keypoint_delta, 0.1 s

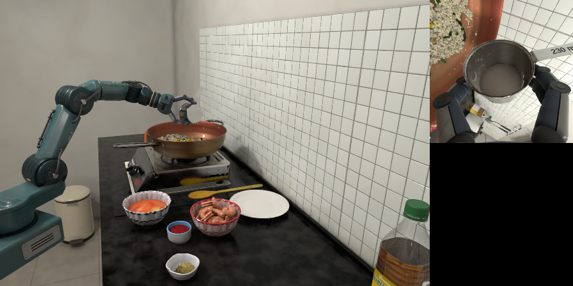R -95 265 1224, 93 36 8, 30 -88 37, 68, tips 0 -43 122, 10 40 123, -10 38 123. Camera 536, 0 30 95, 100 0 0

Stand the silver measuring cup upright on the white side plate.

R514487485483511532494535488t500525497i500480497m500480497
